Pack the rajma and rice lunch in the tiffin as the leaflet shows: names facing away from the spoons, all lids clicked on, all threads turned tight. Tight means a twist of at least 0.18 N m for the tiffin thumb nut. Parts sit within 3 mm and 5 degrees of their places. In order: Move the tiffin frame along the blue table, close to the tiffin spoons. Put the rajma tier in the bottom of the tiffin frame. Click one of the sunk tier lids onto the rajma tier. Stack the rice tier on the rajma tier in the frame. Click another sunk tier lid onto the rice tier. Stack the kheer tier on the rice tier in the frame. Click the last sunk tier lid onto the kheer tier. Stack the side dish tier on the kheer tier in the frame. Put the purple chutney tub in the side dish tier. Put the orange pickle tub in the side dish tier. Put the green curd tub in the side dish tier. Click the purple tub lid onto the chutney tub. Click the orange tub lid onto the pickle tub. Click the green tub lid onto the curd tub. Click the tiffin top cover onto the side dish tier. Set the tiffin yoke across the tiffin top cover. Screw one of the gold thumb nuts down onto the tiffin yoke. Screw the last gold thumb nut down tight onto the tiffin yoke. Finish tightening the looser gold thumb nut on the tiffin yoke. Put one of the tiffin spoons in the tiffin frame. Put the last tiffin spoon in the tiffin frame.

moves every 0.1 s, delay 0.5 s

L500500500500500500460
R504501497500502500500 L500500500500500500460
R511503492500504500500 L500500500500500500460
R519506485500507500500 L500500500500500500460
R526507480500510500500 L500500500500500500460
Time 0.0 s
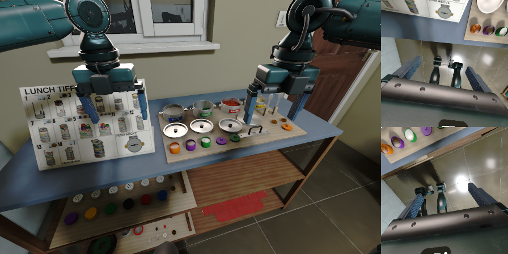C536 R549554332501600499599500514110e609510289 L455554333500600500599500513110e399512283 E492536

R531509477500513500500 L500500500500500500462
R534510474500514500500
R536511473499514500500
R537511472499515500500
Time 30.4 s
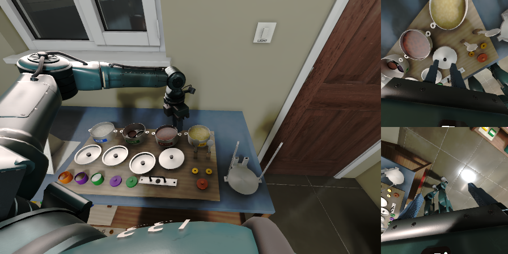C543 R611562251499600499563500422110e627539185 L484611368500600500550500413029e422538330 E523543

L482518509500518500500
L483524508500517501500
L486528507500514500500
L491526504500509500500
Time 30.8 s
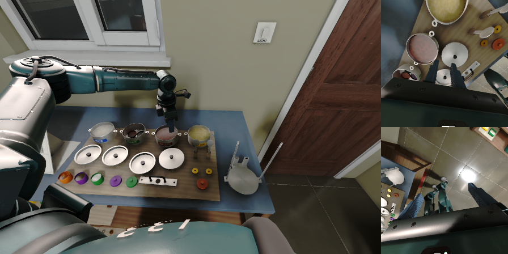C543 R611562251499600499563500422110e627539185 L476616371500600500524500403029e418540329 E523543

L496520502501504500500
L499511501
hold
L500500500500500500500
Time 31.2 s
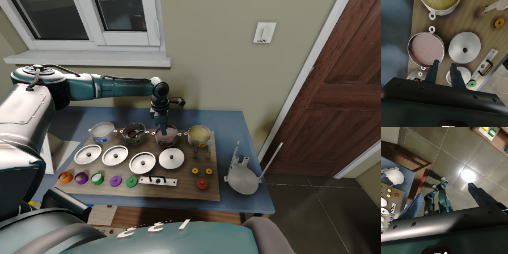C543 R611562251499600499563500422110e627539185 L469626375500600499500499400029e417545328 E523543

hold
hold
hold
hold
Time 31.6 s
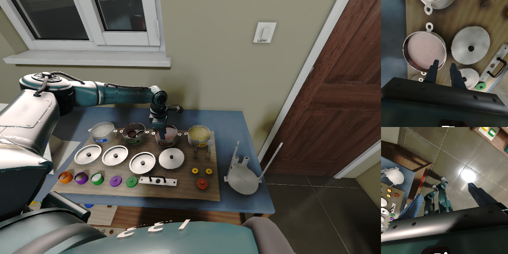C543 R611562251499600499563500422110e627539185 L468631375500600500497500400029e417547328 E523543

L500507499500501500500
L500514498500502500500e503504501
L500518498e504505501
L500517499e506506502
L500516500
L500513500
L499508500
hold
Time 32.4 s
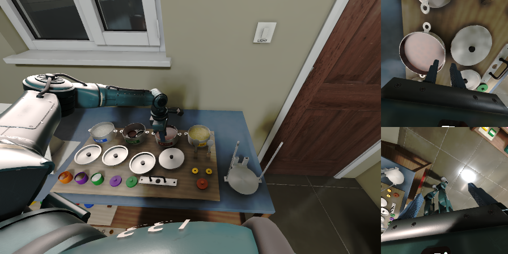C543 R611562251499600499563500422110e627539185 L468636375500600500495500400029e418548328 E523543

hold
L500500500500500500471
hold
hold
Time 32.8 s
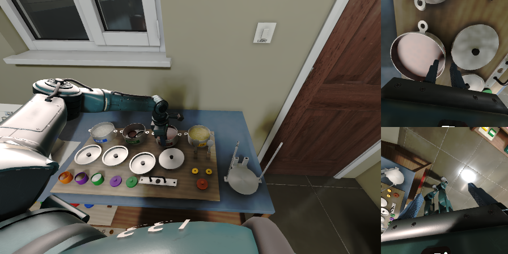C543 R611562251499600499563500422110e627539185 L468642375500600500495500400029e420551328 E523543

hold
hold
hold
hold
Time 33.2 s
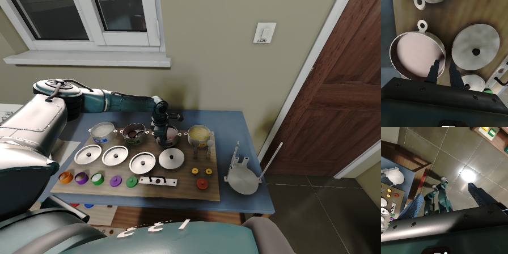C543 R611562251499600499563500422110e627539185 L468642375500600500495500400016e420551328 E523543

hold
L500490500
L501478499
L503463500
L507454498501499499500
L516451494501498499500e495478500
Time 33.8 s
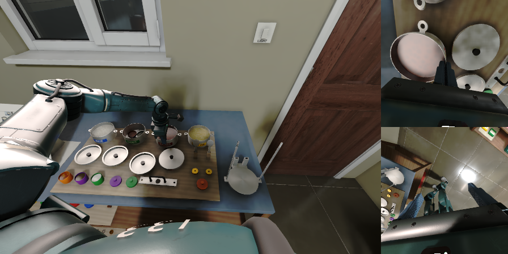C543 R611562251499600499563500422110e627539185 L468642375500600500495500400004e420551328 E523543

L525455489500496500500e504479503
L533461485500495500500e511483505
L538465482501494500500e514486506
L540467480501493500500e517485506
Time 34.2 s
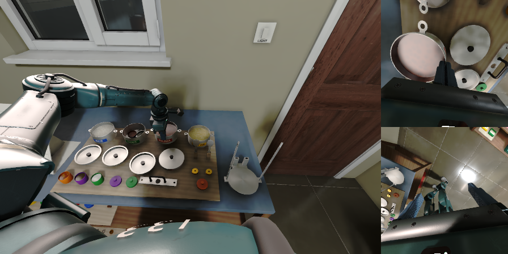C543 R611562251499600499563500422110e627539185 L469629374500600500495500400004e417546327 E523543

L541467481501493499500
L540468481500494499500
L540468481500494500500
L539468481501493500500
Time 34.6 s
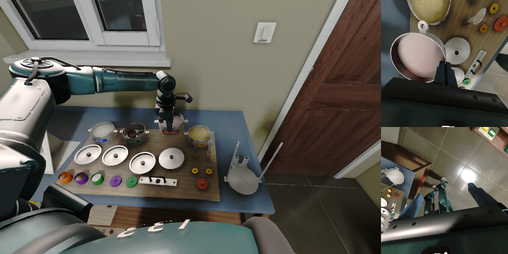C543 R611562251499600499563500422110e627539185 L482612368500600499503499400004e420539329 E523543

L539468481501493500500e528483504
L540467480501493499500e531482503
L540468480501494500500e532483501
L541470480500494500500e534484499
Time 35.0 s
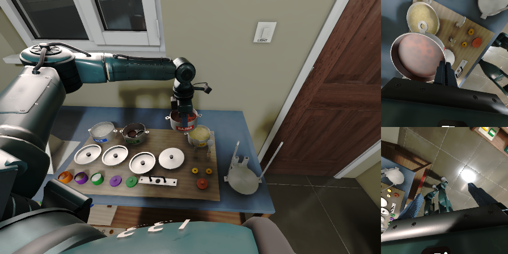C543 R611562251499600499563500422110e627539185 L499598360500600499513499401004e429533332 E523543

L542473480500493500500e537486498
L543477479501493499500e538486496
L545481478501493499500e541488494
L546487477501493500500e543491491
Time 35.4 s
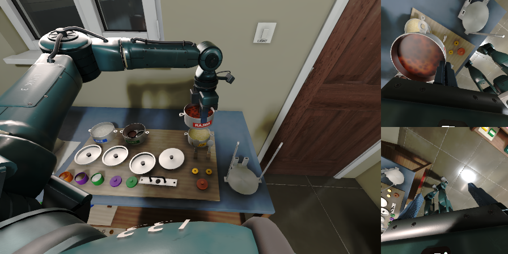C543 R611562251499600499563500422110e627539185 L515586351500600499523499403004e442526333 E523543

L547493477501493500500
L543497478501494500500
L538500480501495500500
L527505486501496500500
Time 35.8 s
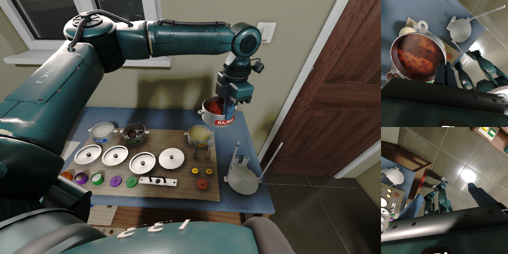C543 R611562251499600499563500422110e627539185 L534576342500600499533499406004e459521332 E523543

L516509492
L506506498
L501501500
hold
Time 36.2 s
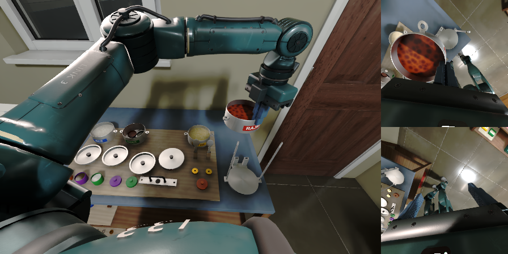C543 R611562251499600499563500422110e627539185 L550574334500600499541499409004e473520328 E523543

hold
hold
hold
hold
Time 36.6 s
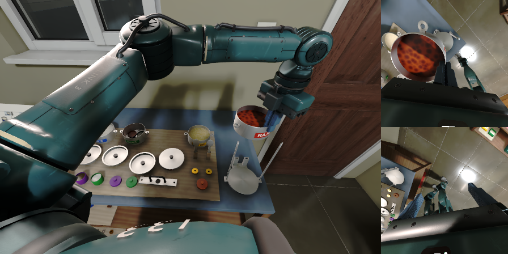C543 R611562251499600499563500422110e627539185 L556577331500600499543499410004e481522326 E523543

L499499496501503501500
L499499492501507501500
L499499487501512500500e499497500
L499499485501516500500e499495499
L498499483501518501500e500496499
L498499482501518501500e501498499
L498501482501518501500e501498499
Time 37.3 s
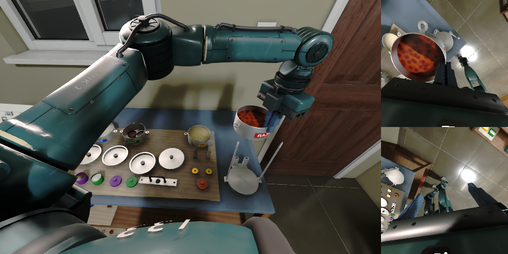C543 R611562251499600499563500422110e627539185 L556577329500600499539499408004e481522326 E523543

L499502485501516501500
L499505489501511501500
L499509493501507500500
L499506497
